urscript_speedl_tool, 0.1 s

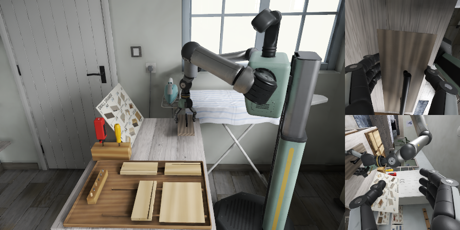R 128 385 1544, -37 0 -93, -1 -100 0, 75, tips 0 -47 145, 23 46 147, 0 45 146, -23 46 147. L 69 662 1350, -1 100 -5, 100 1 -2, 90, tips 0 56 145, 23 -52 146, 0 -52 146, -23 -52 147. Base. Camera 725, -1 42 91, 100 2 0

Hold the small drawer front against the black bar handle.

speedl(in_tool([0.000, 0.000, 0.000, 0.00, 0.00, 0.00]), a=5) # right
rq_move(102) # right
set_thumb([0.000, 0.000, 0.000]) # right
set_index([0.000, 0.000, 0.000]) # right
set_middle([0.000, 0.000, 0.000]) # right
set_ring([0.000, 0.000, 0.000]) # right
speedl(in_tool([-0.059, -0.048, -0.064, -0.05, 0.01, -0.40]), a=5) # left
rq_move(102) # left
set_thumb([0.000, 0.000, 0.000]) # left
set_index([0.000, 0.000, 0.000]) # left
set_middle([0.000, 0.000, 0.000]) # left
set_ring([0.000, 0.000, 0.000]) # left
set_base([0.000, 0.000, 0.00])
